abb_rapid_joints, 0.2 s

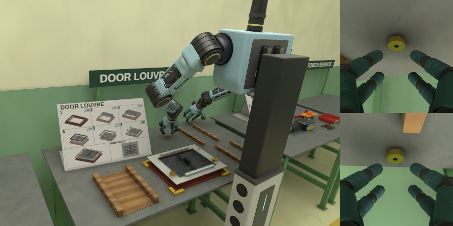R joints 42 28 -79 57 21 -30 -30, 601 -222 44, 60 2 -80, -3 100 0, 37, tips 18 -27 131, 19 27 131, -19 26 131, -19 -26 131. L joints 38 22 -84 74 18 -40 -39, 498 35 45, 49 -24 -84, 44 90 0, 37, tips 19 27 131, 19 -26 131, -19 -26 131, -19 26 131. Torso joints 893. Base. Camera -606 924 685, 73 -59 -35, -60 -79 9
T_ROB_R: MoveAbsJ [42.2,28.5,-78.8,57.0,21.5,-30.4,-30.0], vmax, fine, tool0;
T_ROB_R: g_MoveTo 37.1;
T_ROB_R: Set_thumb [18.2,-26.6,131.2];
T_ROB_R: Set_index [18.6,26.7,131.4];
T_ROB_R: Set_middle [-18.6,26.1,131.1];
T_ROB_R: Set_ring [-18.6,-26.4,130.8];
T_ROB_L: MoveAbsJ [38.0,21.6,-83.6,74.0,17.6,-40.5,-39.3], vmax, fine, tool0;
T_ROB_L: g_MoveTo 36.8;
T_ROB_L: Set_thumb [18.8,26.7,130.7];
T_ROB_L: Set_index [18.6,-26.3,130.9];
T_ROB_L: Set_middle [-18.6,-26.4,131.2];
T_ROB_L: Set_ring [-18.6,26.1,131.3];
Set_torso [893.1];
Set_base [0.0,0.0,0.0];

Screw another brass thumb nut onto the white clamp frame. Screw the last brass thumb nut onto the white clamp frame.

T_ROB_R: MoveAbsJ [41.7,26.7,-79.0,53.2,21.1,-28.2,-30.1], vmax, fine, tool0;
T_ROB_R: g_MoveTo 37.2;
T_ROB_R: Set_thumb [18.3,-26.7,131.3];
T_ROB_R: Set_index [18.6,27.5,131.4];
T_ROB_R: Set_middle [-18.6,26.0,131.1];
T_ROB_R: Set_ring [-18.6,-25.8,131.2];
T_ROB_L: MoveAbsJ [37.4,20.2,-83.7,70.9,17.0,-38.7,-39.3], vmax, fine, tool0;
T_ROB_L: g_MoveTo 36.7;
T_ROB_L: Set_thumb [18.8,26.8,130.7];
T_ROB_L: Set_middle [-18.6,-26.1,131.2];
T_ROB_L: Set_ring [-18.6,25.4,131.3];
Set_base [0.0,0.1,0.0];
